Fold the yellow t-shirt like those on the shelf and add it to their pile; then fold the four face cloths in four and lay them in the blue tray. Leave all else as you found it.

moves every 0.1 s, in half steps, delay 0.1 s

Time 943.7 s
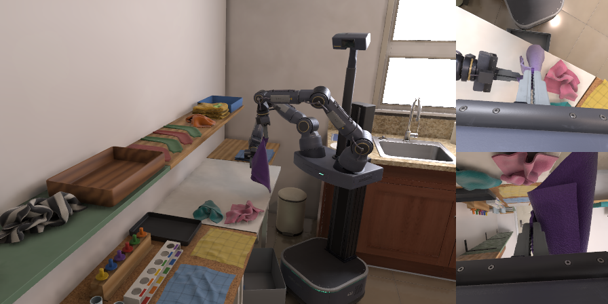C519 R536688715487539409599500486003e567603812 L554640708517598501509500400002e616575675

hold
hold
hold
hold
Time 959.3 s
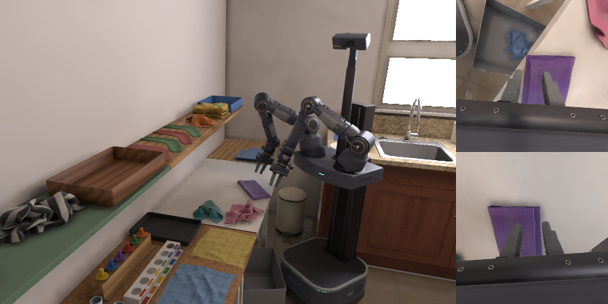C519 R551719769460591492587540530030e551596747 L570719716465591477414459470030e616593715

R497500477482528499512 L513478455514496481500
R495500467478536499500 L516472441518496475500
R495502467480534498519 L519472442518496475500
R496500469480534498500 L520470444518496475500
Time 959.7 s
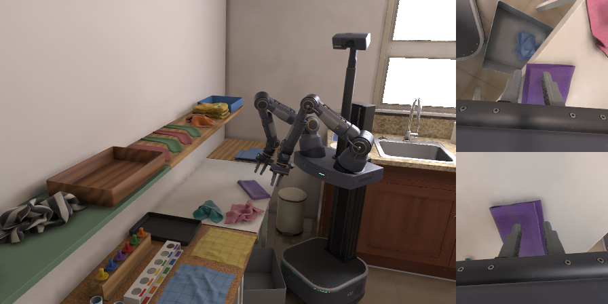C519 R550719764459591489591542508047e551594750 L572715708478596485410474465030e609587690

R496500471480534498506 L520472446518496475500
R496500471478534499500 L520472446518496475500
R496502469478534499507 L516472441516494476504
R495502472478536499500 L502480428511494485500
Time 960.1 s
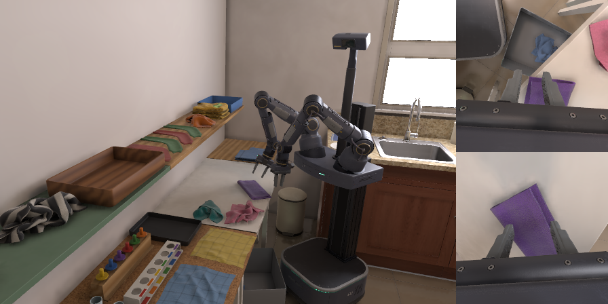C519 R549720757457589485589539476062e551594754 L576709695497600498408497460030e608586662

R496500469480534498506 L487490414506494493508
R494500470480534498500 L479496405502494499500
R496500471480534498506 L479496405500494500512
R495502472478534499500 L478496403498494501500
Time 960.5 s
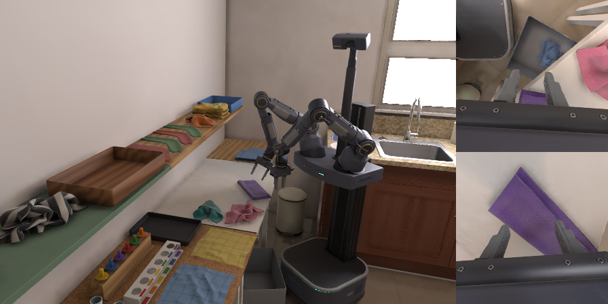C519 R547721751455587483580532450074e550595756 L572707677500600500410501456042e611588646

R496500471480534498507 L479496405498494501504
R495500472480534498500 L476494404
R496500469478534499506 L476496404500494500504
R495502472478534499500 L478496403500494500500
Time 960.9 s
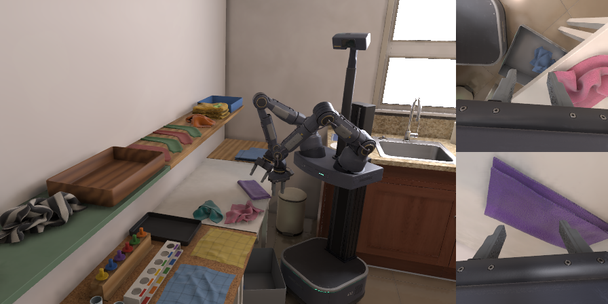C519 R546721746452586482568523430087e549597758 L567706659500600500411500453050e615590635

R495502472480534498506 L480496406500494500504
R495500472480534498500 L479494405498494501500
R496500471480534498507 L480496413498494501500
R495500474480534498500 L487496445
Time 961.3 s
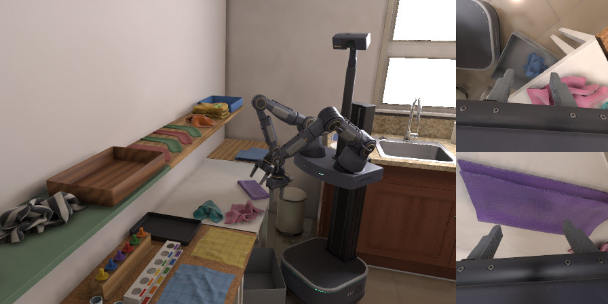C519 R544721740448584481549510413099e548600759 L562706640500600500414500449054e618594626

R493506475480532500500 L495498478
R485528480487520501500
R482550488
R484550494
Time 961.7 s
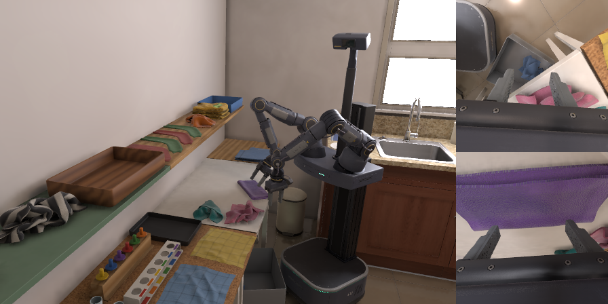C519 R541727735445582482532500405100e545607758 L561706635500600500414500449054e619595625

R495534498
R502518499
R503508501
R503506501
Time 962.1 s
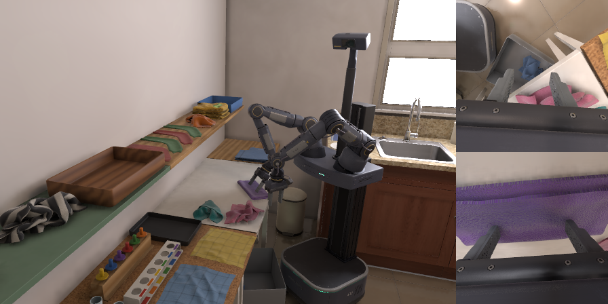C519 R540732735445582482532500405100e543613757 L561706635500600499414500448054e619594625

R503504501
hold
R503502501499500498500
hold
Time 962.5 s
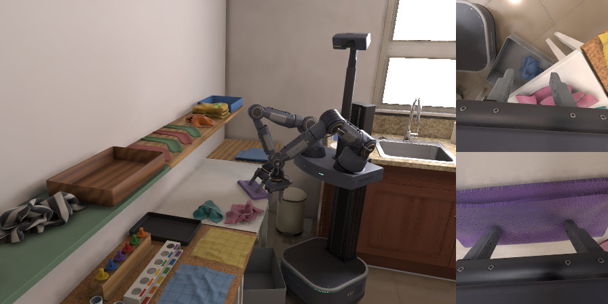C519 R540733735445582482532500405100e543613757 L561706635500600499414500448054e619594625

hold
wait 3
L500498500
hold
hold
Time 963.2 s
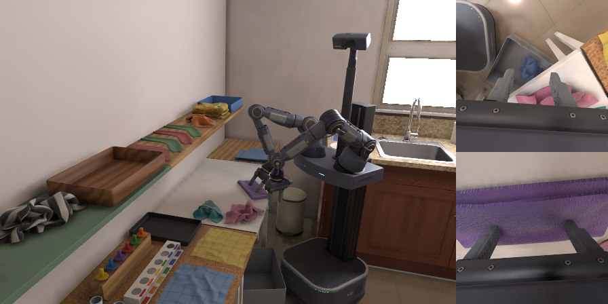C519 R540733735446582481532500405100e543613757 L561706635500600500414500448054e619595626

hold
R503502501500500500495
hold
R503502501500500500495
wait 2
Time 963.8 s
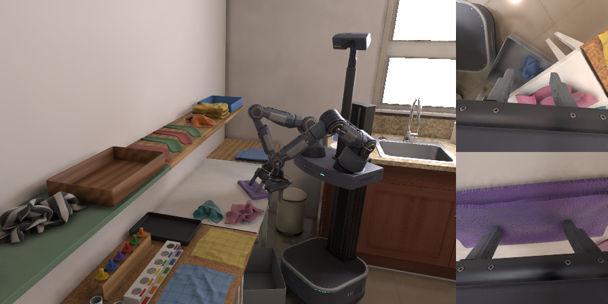C519 R540733735445581481532500405096e543613757 L561706635500600499414500448054e619595626

hold
R502500499501500497495
hold
hold
R503502501
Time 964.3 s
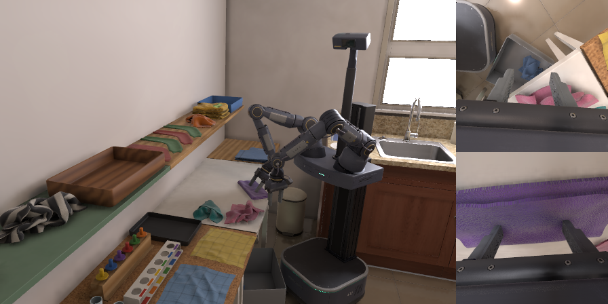C519 R540733735446582482532500405091e543613757 L561706635500600499414500448054e619595626

R503502501500500500496
hold
hold
hold
R503502501500500500496
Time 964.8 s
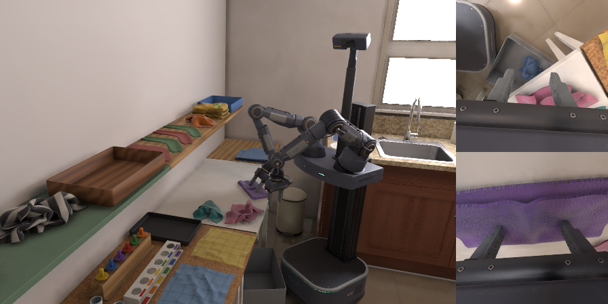C519 R540733735446582482532500405087e543613757 L561706635500600499414500448054e619595626

hold
hold
hold
R503500501500500500496
hold
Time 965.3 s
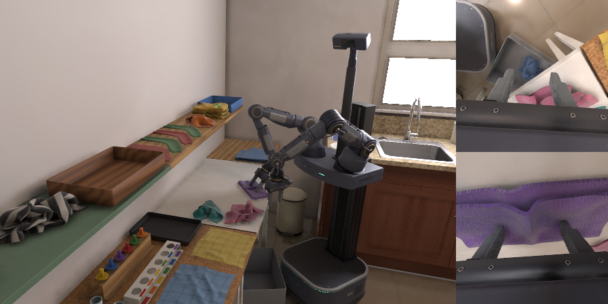C519 R541733735445582481532500405080e543613757 L561706635500600499414500448054e619595626

hold
R502502499
R502502499499500498495
hold
hold
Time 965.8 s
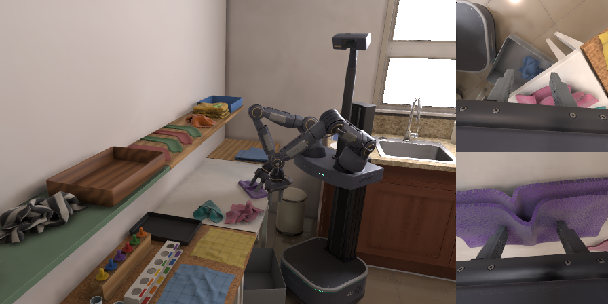C519 R540733735446582481532499405075e543613758 L561706635500600499414500448054e619595626

hold
R503502501502500499496
hold
hold
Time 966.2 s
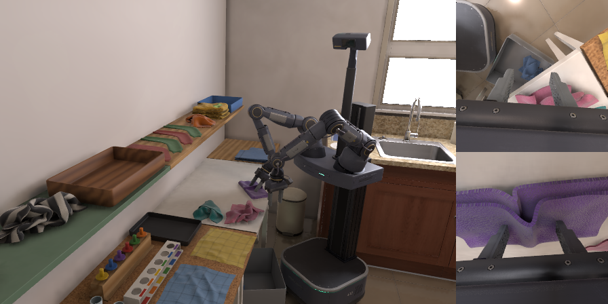C519 R540733735446582482532500405071e543613757 L561706635500600499414500448054e619595626

hold
R503500501500500500496
hold
hold
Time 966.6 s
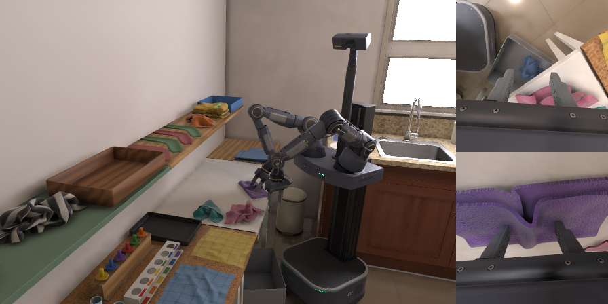C519 R541733735445582482532500405067e543613757 L561706635500600499414500448054e619595626

hold
R503502501500500500496
hold
hold
hold
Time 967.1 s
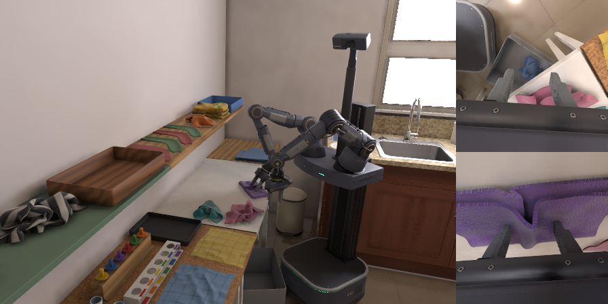C519 R541733735445582482532500405064e543613757 L561706635500600499414500448054e619595626

R503502501499500498495
hold
hold
hold
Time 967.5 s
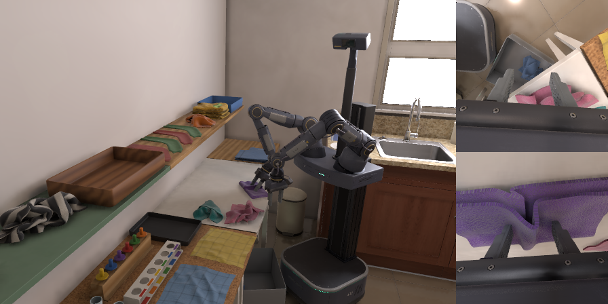C519 R541733735446582481532499405059e543613758 L561706635500600499414500448054e619595626

R502502499502500499496
hold
hold
hold
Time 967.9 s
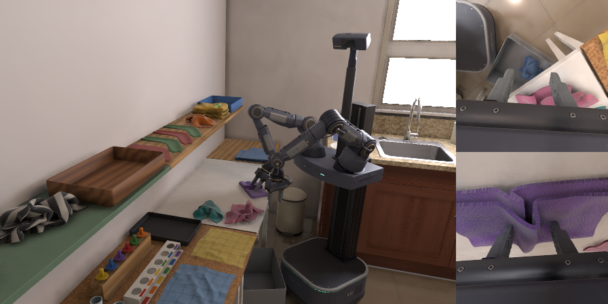C519 R541733735446582482532500405055e543613757 L561706635500600499414500448054e619595626

R501500502500498500496
hold
R503502501500500500500
hold
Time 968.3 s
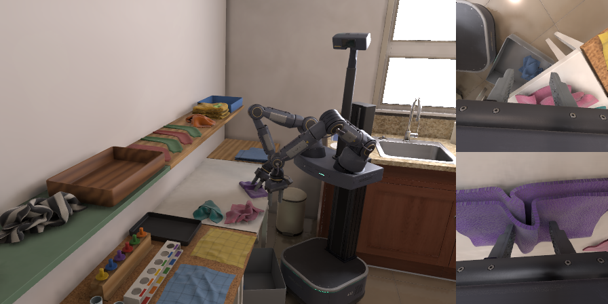C519 R541733735446582481532500405051e543613757 L561706635500600499414500448054e619595626

R502502499500500500496
hold
hold
hold
R501502502500500500495
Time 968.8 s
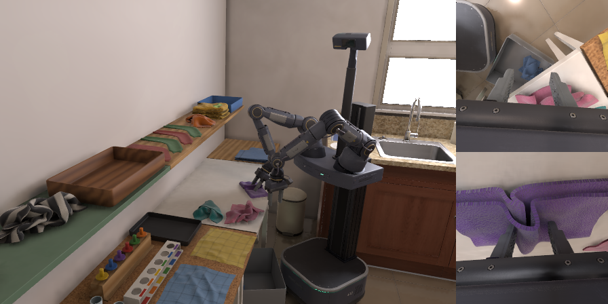C519 R541733735445582481532500405043e543613757 L561706635500600499414500448054e619595626

hold
hold
hold
R503502501499500498496
hold
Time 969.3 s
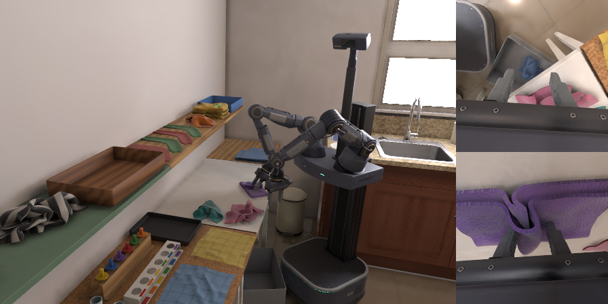C519 R540733735445582481532500405039e543613757 L561706635500600499414500448054e619595626

hold
hold
R503502501502500499496
hold
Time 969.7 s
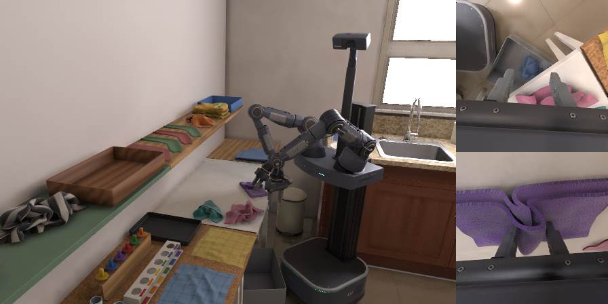C519 R540733735446582481532500405036e543613757 L561706635500600499414500448054e619595626

hold
hold
R502500499500500500495
hold
